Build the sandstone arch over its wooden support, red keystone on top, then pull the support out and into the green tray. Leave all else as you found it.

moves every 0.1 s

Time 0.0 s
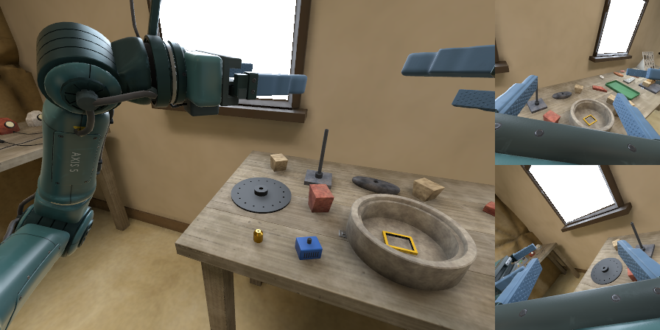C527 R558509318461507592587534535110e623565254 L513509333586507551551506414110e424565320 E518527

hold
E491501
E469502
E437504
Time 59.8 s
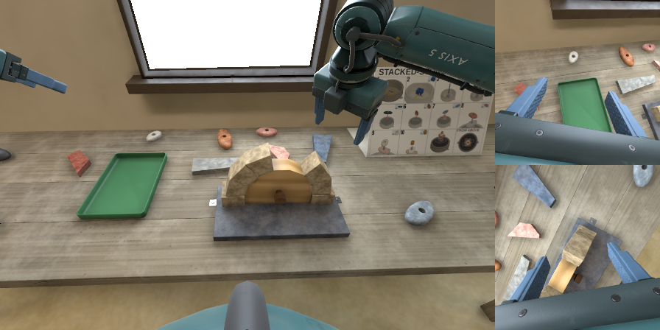C542 R551566349519595525571504429084e604528297 L393552372524571566594500465084e376545268 E500542

R497483499507475491500
R497487499509475493500
R496492499510475495500
R495496499511475497500
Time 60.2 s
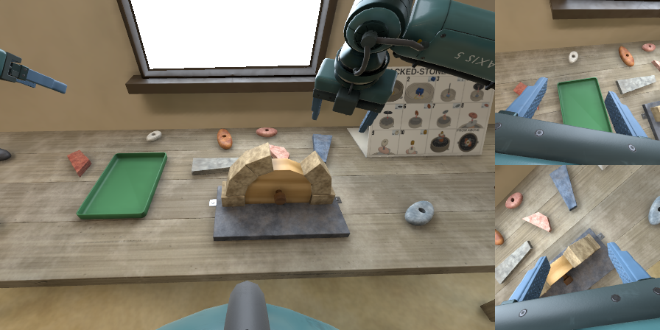C542 R550561349515589544592504461084e608526294 L393552372525571566594500465084e376545268 E500542

R494498499512475498500
R494498499512475498500
R494498499512475499500
R494498498512475499500
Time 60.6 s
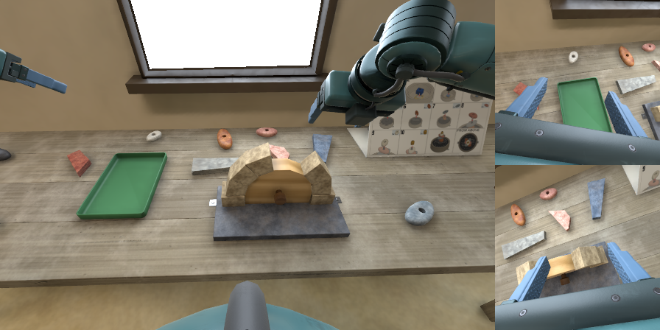C542 R547560348497579561600505498084e616529287 L393552372525571566594500465084e376545268 E500542

R494499497511475498500
R494498497511476498500
R495498498509481499500
R497499499507486500500
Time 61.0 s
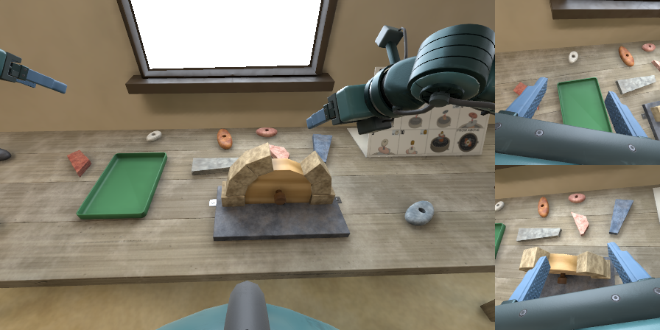C542 R545559347478570568595501530084e624533279 L393552372525571566594500465084e376545268 E500542

R498500499503492500500
hold
hold
hold
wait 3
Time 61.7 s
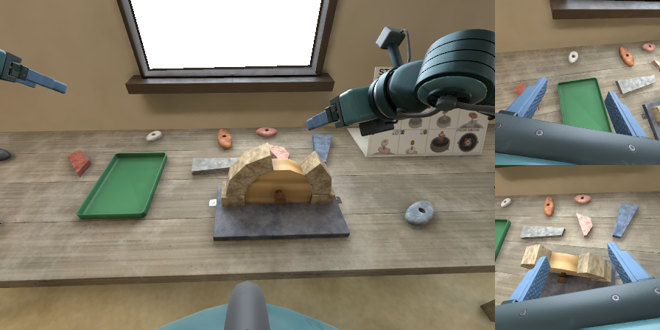C542 R544559347475569568594500534084e625534277 L393552372524571566594500465084e376545268 E500542

B501502501
B502506502
B503509504
B505512505
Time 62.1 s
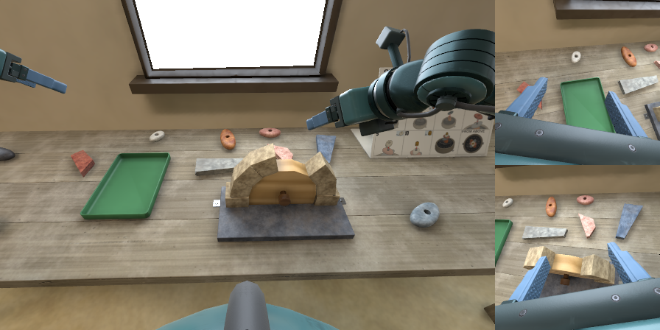C542 R544559347475569568594500534084e626534276 L393552372524571566594500465084e377545268 E500542

B506515506
B507518507
B507521508
B508524509
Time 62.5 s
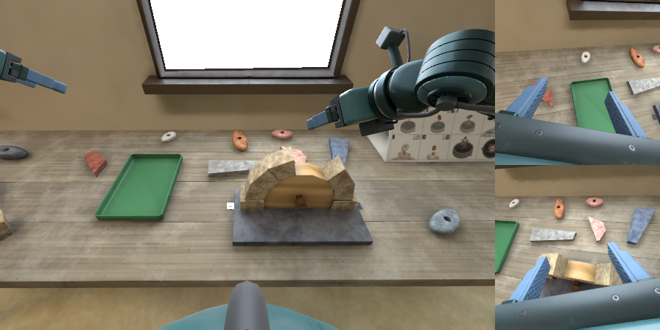C542 R544559347475569568594500534084e626534276 L393552372524571566594500465084e377545268 E500542

B509526510
B511528511
B511530512
B512533513
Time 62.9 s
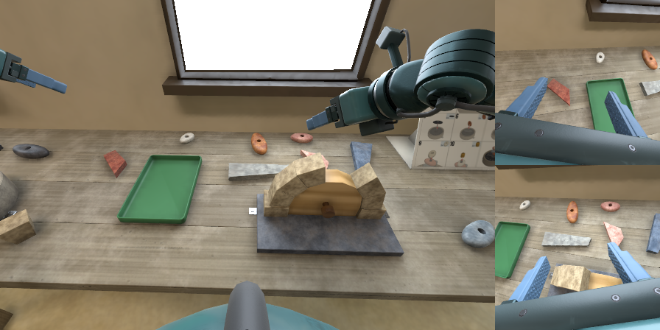C542 R544559347475569568594501534084e627534275 L393552372524571566594500465084e378545267 E500542

B512535514
B513536514
B514537514
B514538515
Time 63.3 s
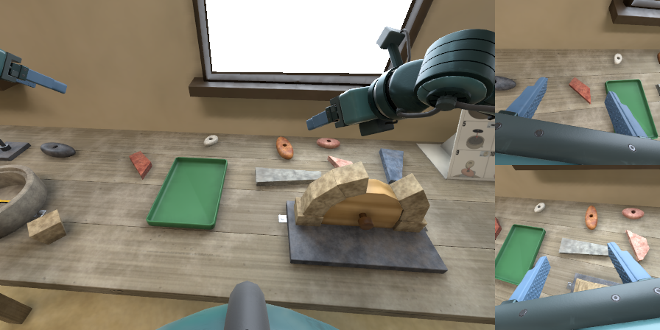C542 R544559347475569568594500534084e627534275 L393552372524571566594500465084e378545267 E500542

B514539516
B514540516
B515541516
B515541516
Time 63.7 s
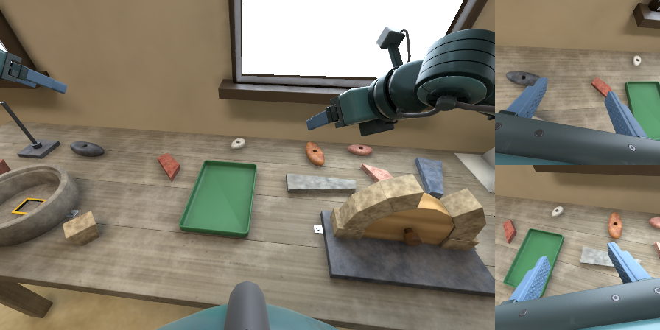C542 R544559347475569568594500534084e628534275 L393552372524571566594500465084e379545267 E500542

B514540516
B514540515
B514540515
B514539515
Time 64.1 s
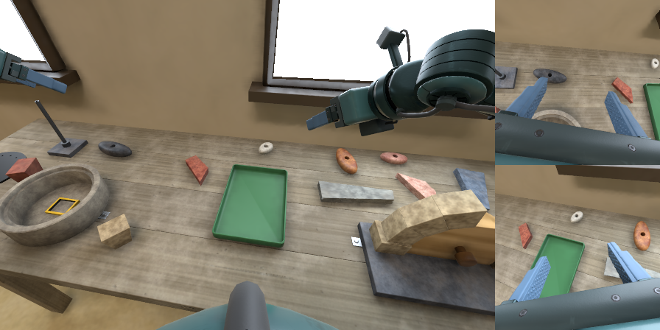C542 R544559347475569568594500534084e628534275 L393552372524571566594500465084e379545267 E500542

B514538515
B513536514
B512534514
B512533513
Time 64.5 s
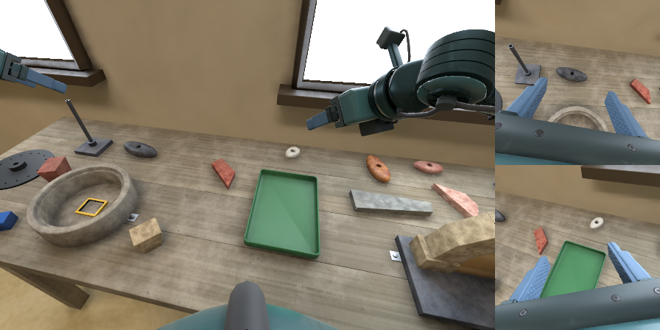C542 R544559347475569568594500534084e627534275 L393552372525571566594500465084e378545268 E500542

B511531512
B510528511
B510526510
B509523509
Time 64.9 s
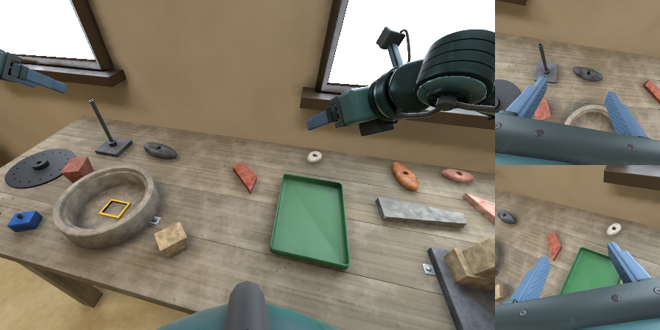C542 R544559347475569568594500534084e627534276 L393552372525571566594500465084e378545268 E500542

B508520508
B506518507
B505515506
B504512505
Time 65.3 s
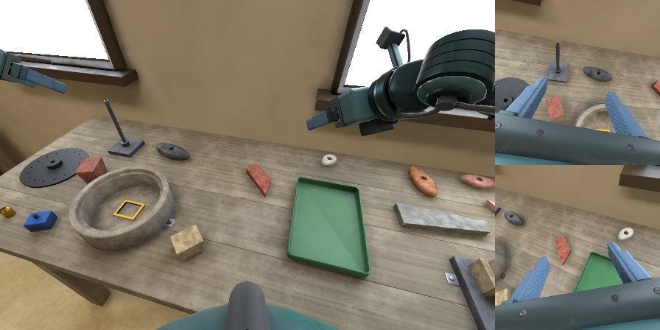C542 R544559347475569568594500534084e626534276 L393552372525571566594500465084e377545268 E500542

B504509504
B502505502
B501502501
hold
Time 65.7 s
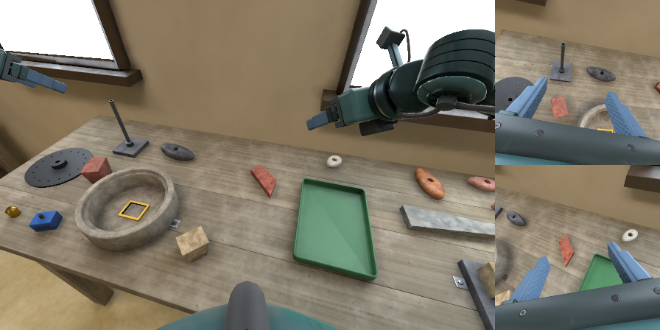C542 R544559347475569568594500534084e625534277 L393552372525571566594500465084e376545268 E500542

hold
hold
hold
R491505497500494500512 L499506500499499500512
R481512493500488500500 L498513501497497500500
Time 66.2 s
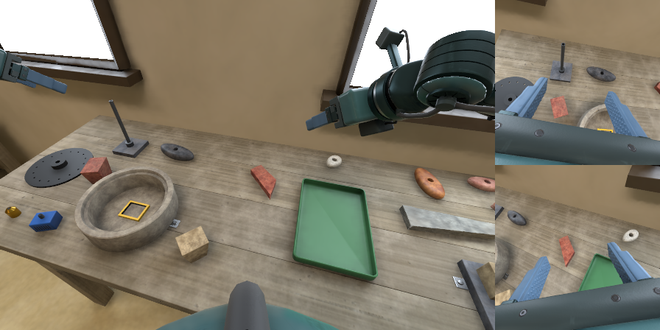C542 R543560346473569567593500537084e625535277 L393553372524571566594500466086e376545268 E500542

R471519489500482500500 L498520501496495501500
R465523487500477500500 L497525501495494501500
R461525485500475499500 L497527501494494501500
R459525484500474499500 L497529502494493501500
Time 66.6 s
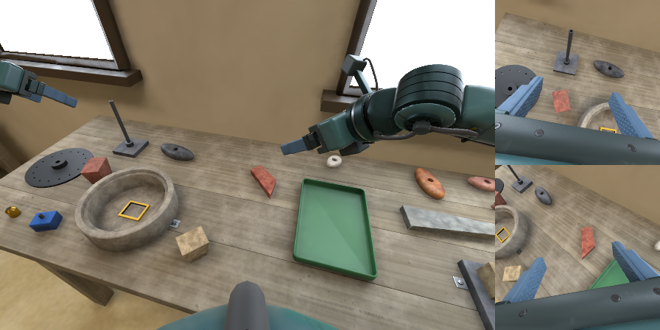C542 R529569341454569556577500564096e623539280 L392562372518576562596499473096e376546268 E500542

R459526484499473500500e489507515 L497529502494493500500
R460526483499473500500e487507516 L497528501494493500500
R461525483500474500500 L496528501494493501500
R461526482500474499500 L496528501494494501500
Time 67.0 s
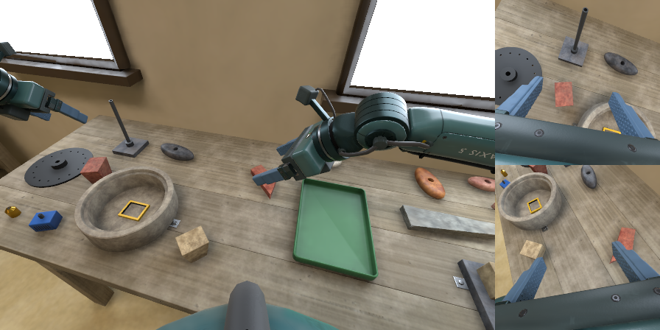C542 R512580333436570533547500588096e617543287 L390574373511581557599498484096e377549269 E500542

R461527482500473499500 L496529501494494501500
R461526483500473500500 L497529502494493501500
R463526483500473500500 L497528502494493501500
R463527482501473500500 L497528501493493501500
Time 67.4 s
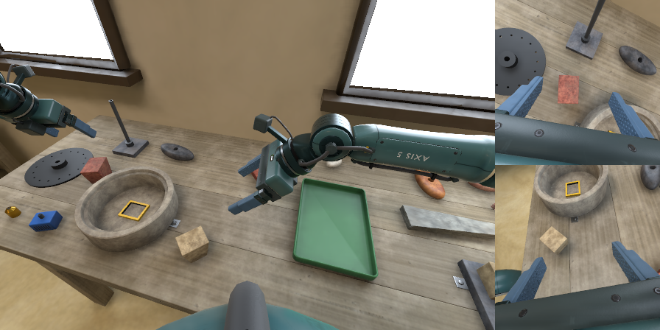C542 R495591326429570506509501600096e605550297 L389587373505586550600498494096e379552272 E500542

R464526482501473499500 L497528501494493500500
R464526482500473499500 L497528500494493500500
R465525483500474499500 L497527500494494501500
R467524483501476500500 L497525501494494501500
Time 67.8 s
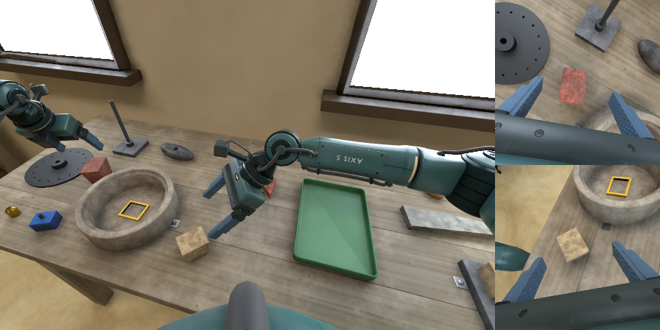C542 R480602318433570478470501595096e588559304 L388599373500591542600499503096e382554276 E500542

R474519486501481500500 L498521501495495501500
R482514490501486500500 L498515500497496501500
R491508495500492500500 L499508500
R497503499
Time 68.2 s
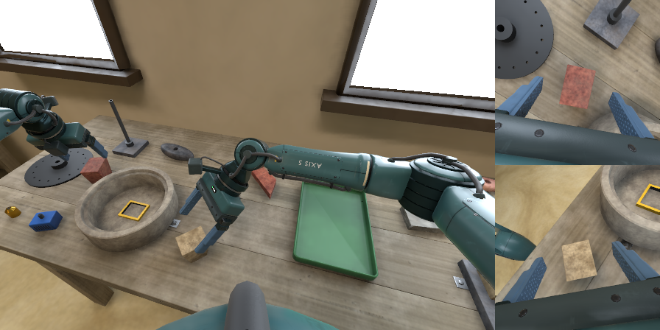C542 R471608313439570464449500586096e576564306 L387605373496593538600500509096e384556278 E500542

hold
hold
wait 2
R501500500
hold
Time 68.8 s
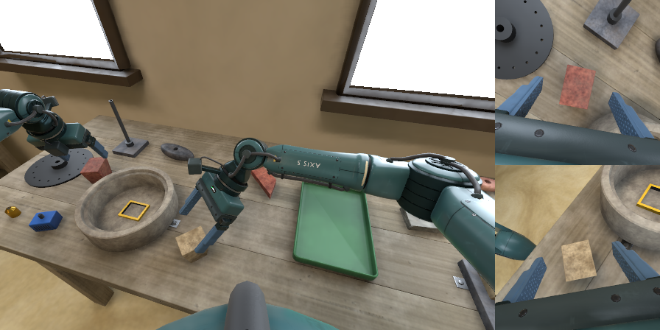C542 R472608314439570464450500586096e576564306 L387605374496593538600500509096e384556278 E500542

hold
hold
R499504499 L500505500
R498509498 L500512501
R497514496501499499500 L501519503
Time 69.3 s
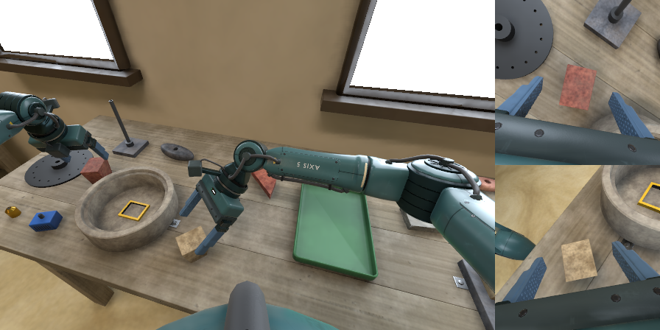C542 R471610313439570464450500586096e575565306 L387608374496593538600500509096e384557278 E500542

R496517496 L501523503
R495519496 L501524503499500500500
R496519496500499500482 L500523503499500500482
R497515497 L501520503
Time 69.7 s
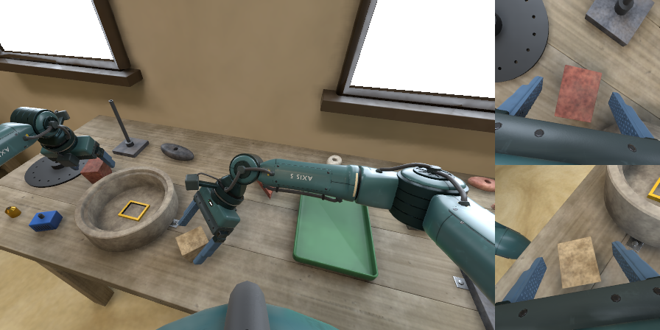C542 R469617311440571464448500586095e573568305 L387617375497593537600500509095e387561280 E500542

R497512497500500500467 L500517502500500500467
R497508498 L500511502
R499506499 L500507501
R500503500 L500504501
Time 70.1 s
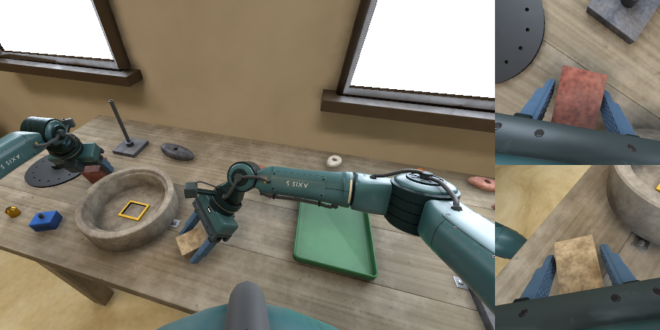C542 R468621311440571464448500586062e572571304 L387623376497593537600500509062e388563281 E500542

R500501500
L500500500
R500500500500500500460 L500499500500500500460
R500500500500500500460 L500500500500500500460
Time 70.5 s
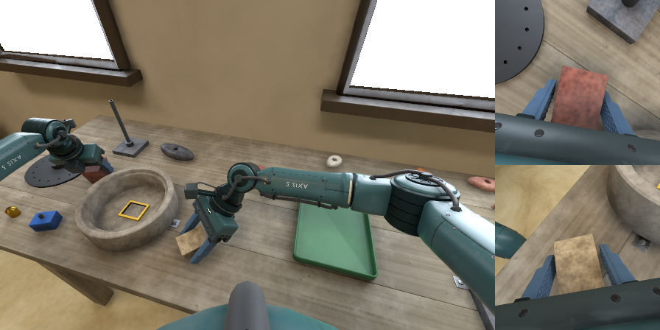C542 R468622311440571464448500586062e572571304 L387623376497593537600500509056e389563281 E500542

R500500500500500500460 L500500500500500500460
R500500500500500500460 L500500500500500500490
R500500500500500500490 L500500500500500500490
R500500500500500500490 L500500500500500500490
R500500500500500500490
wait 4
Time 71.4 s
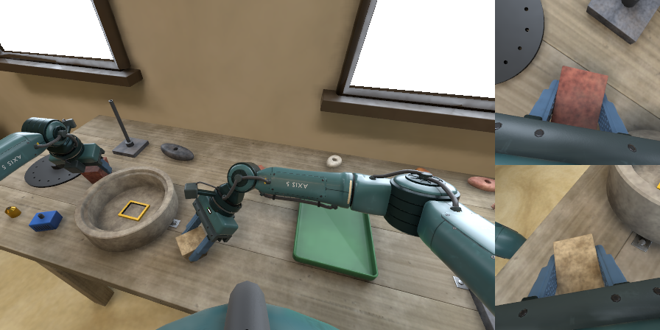C542 R468622311440571464448500586050e572571304 L387623376496593537600500509050e389563281 E500542

R500489500 L500490500
R501477501 L500479499
R505464504500503501500 L501465499501501499500
R512459509500507501500e521476504 L504457498502502499500
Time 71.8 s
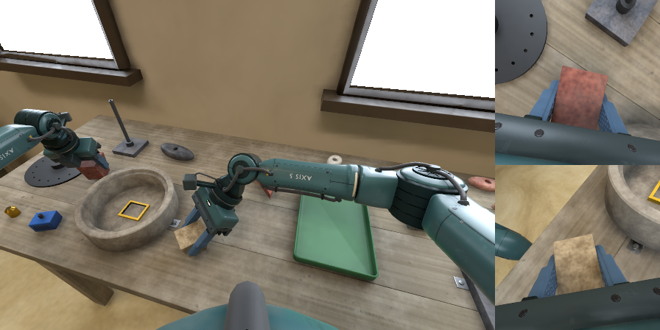C542 R469613311439571465450500586050e574567305 L388616375497593537600500509050e387560280 E500542

R522461516500513501500 L508453496503505499500
R530466522499517501500 L511453495504507499500
R535471525499520502500 L513455493505508499500
R538471528500522502500 L516455493505509499500
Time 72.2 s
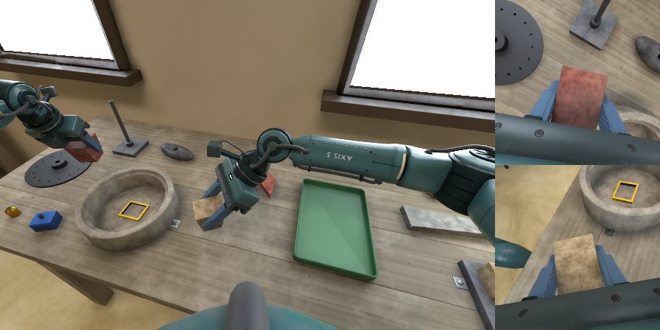C542 R481599320432570480471500596050e589558304 L392597374502591542600498500050e383554276 E500542

R539472528500522502500 L520461490505510498500
R539472528500521502500 L525469488506511498500
R539473528500521502500 L531481485507511498500
R540472529500522501500 L537489482507512498500
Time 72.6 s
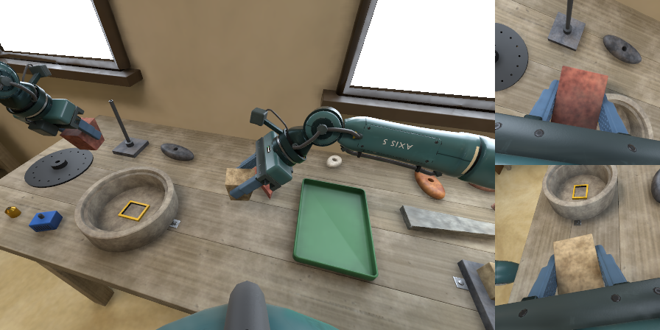C542 R498588332427568503503499600050e605551296 L402584369511586549599496484050e379552271 E500542

R541473528500522501500 L540495479507513498500
R541472528500522502500 L542497478507513497500
R541472528500522502500 L543498478507513497500
R541472528501522501500e519482482 L543498479507513498500
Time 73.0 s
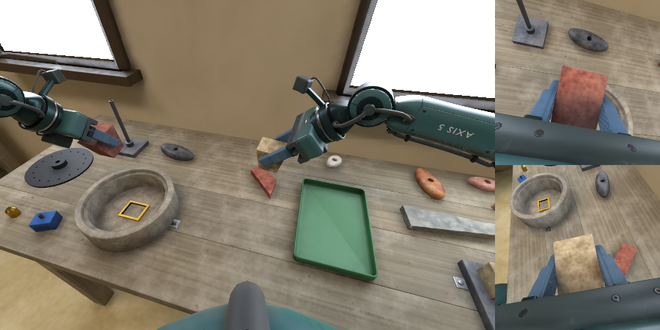C542 R515576345431567526536500593050e616544288 L420583360524580554594495465050e375552263 E500542

R541473528501522501500e516483484 L542498479507513498500e495496489
R541473528501522502500e513486485 L542498478507513498500
R542473527501522502500 L541498478507514497500
R540474525501520501500 L538498480508515497500
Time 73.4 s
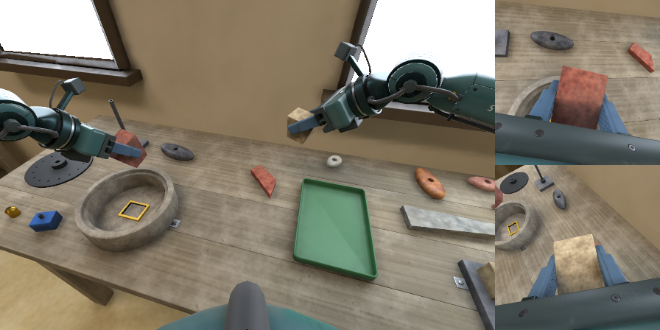C542 R532565357442565548564500577050e622538281 L438582351537574556585497447050e373551259 E500542

R531479520501516500500 L529498485507513498500
R523485515501512500500 L520498489505510498500
R512492507 L510498494503505499500
R504497502500502500500
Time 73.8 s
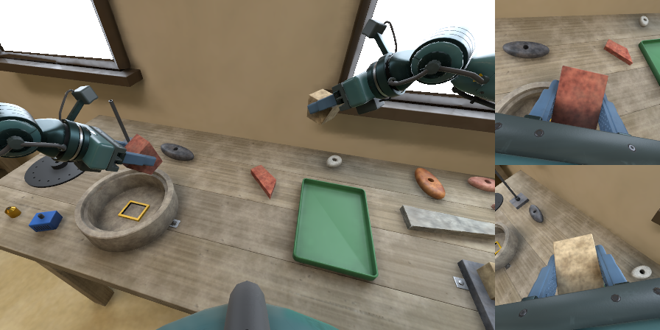C542 R543559363451565558576500565050e623536279 L447582346547568556576500435050e373551258 E500542

hold
hold
hold
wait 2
R499499498
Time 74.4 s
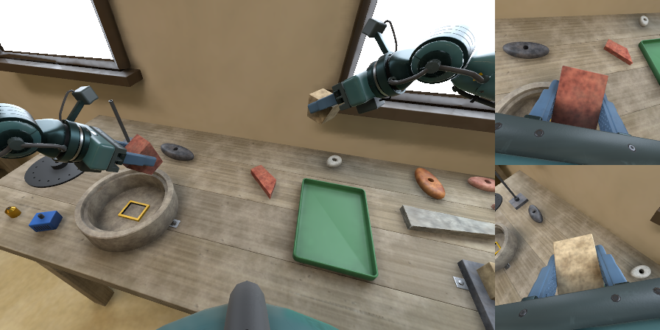C542 R543559363451565559577500564050e623536279 L447582346547568556576500436050e373551258 E500542

hold
hold
hold
B500499500
B499498499
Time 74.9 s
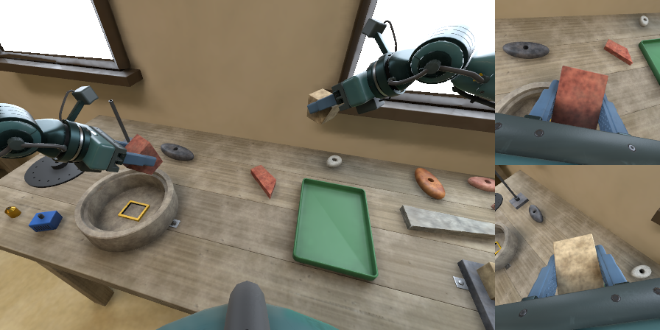C542 R542559363451565558577500564050e623536279 L447582346547568556576500436050e373551258 E500542

B498495498
B497492498
B497489497
B496487496
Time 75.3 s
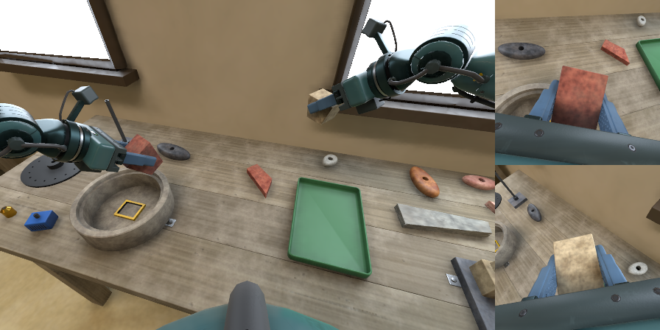C542 R542559363451565559577500564050e623536279 L447582346547568556576500436050e373551258 E500542

B495485496
B494482495
B494480494
B493477493
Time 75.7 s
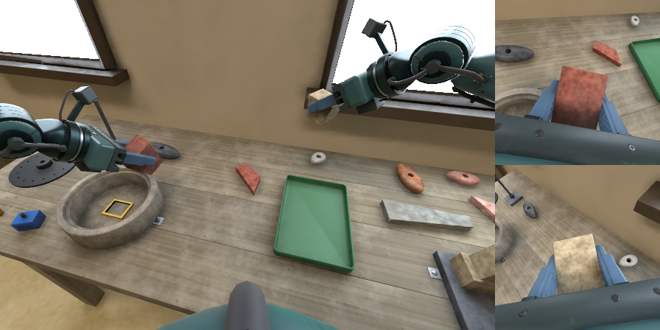C542 R542559363451565559577500564050e623536279 L447582346547568556576500436050e373551258 E500542

B492475493
B491473492
B491471492
B490469491
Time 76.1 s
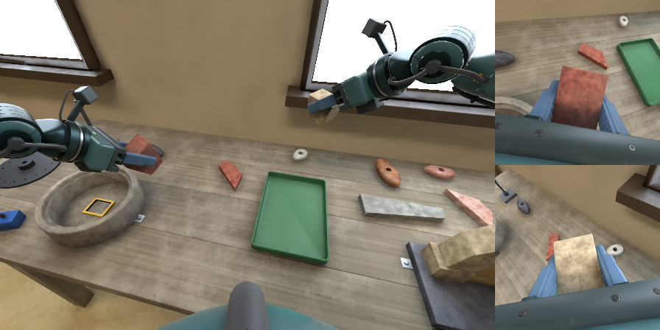C542 R542559363451565558577500564050e623536279 L447582346547568556576500436050e373551258 E500542

B489467491
B489466490
B489465490
B488464489
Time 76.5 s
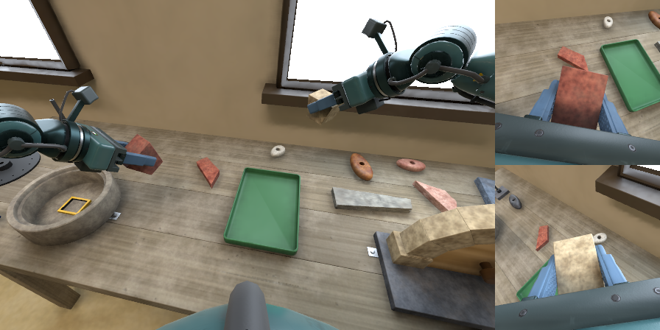C542 R542559363451565558577500564050e623536279 L447582346547568556576500436050e373551258 E500542

B487462489
B487461489
B487461489
B487460488
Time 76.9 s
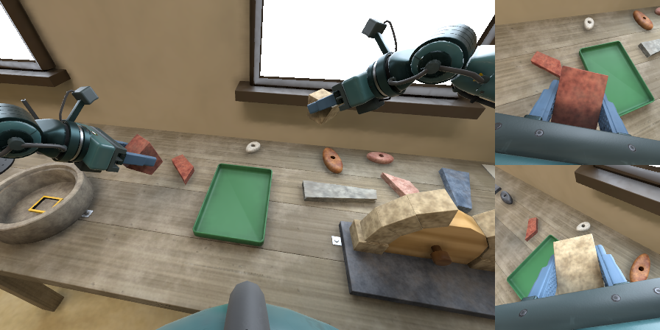C542 R542559363451565558577500564050e623536279 L447582346547568556576500436050e373551258 E500542

L500499499 B487459488
B487459488
B487459488
B487460488
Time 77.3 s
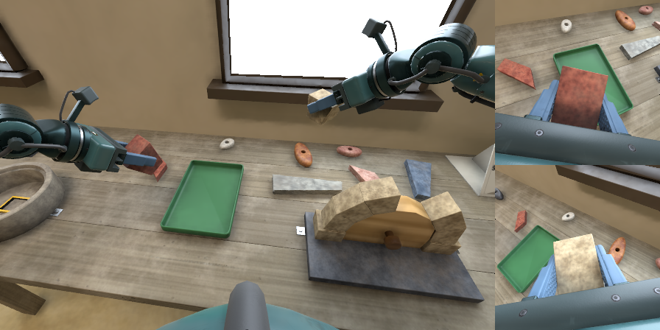C542 R542559363451565558577500564050e623536279 L447582346547568556576500436050e373551258 E500542

B487459489
B487460489
B487461489
B487462488
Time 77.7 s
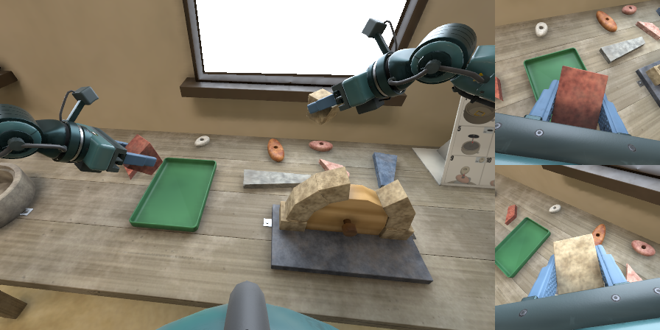C542 R542559363451565558577500564050e623536279 L447582346547568556576500436050e373551258 E500542

B487462489
B488464490
B489465490
B489466490
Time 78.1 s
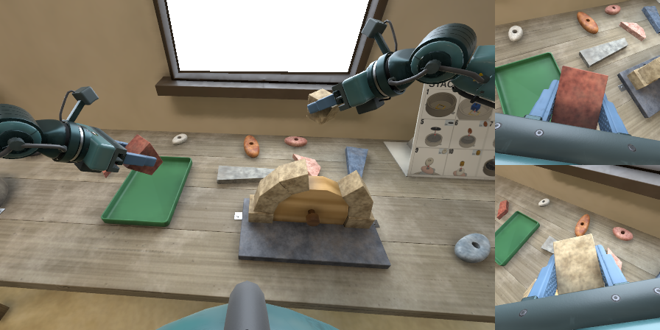C542 R542559363451565558577500564050e623536279 L447582346547568556576500436050e373551258 E500542

B490467490
B490470491
B491472492
B491473493
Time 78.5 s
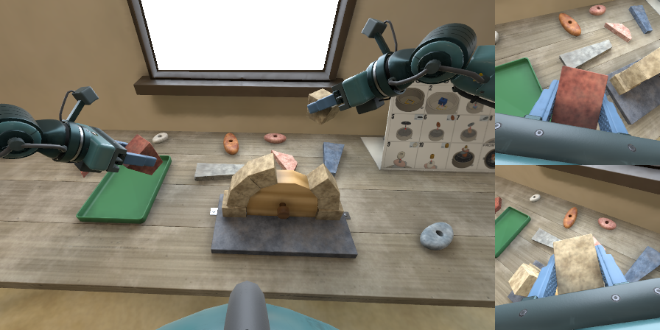C542 R542559363451565558577500564050e623536279 L447582346547568556576500436050e373551258 E500542

B492475493
B493478493
B494480494
B494483495
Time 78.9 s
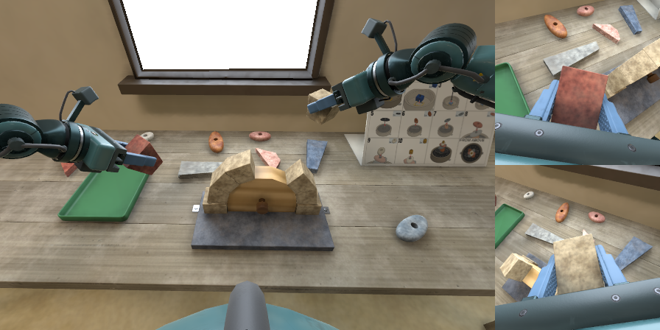C542 R542559363451565558577500564050e623536279 L447582346547568556576500436050e373551258 E500542

B495485496
B496487496
B497490497
B498493498
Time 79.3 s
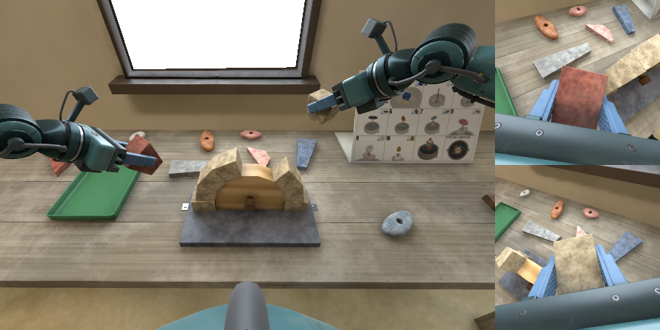C542 R542559363451565558577500564050e623536279 L447582346547568556576500436050e373551258 E500542

B499496499
hold
hold
hold
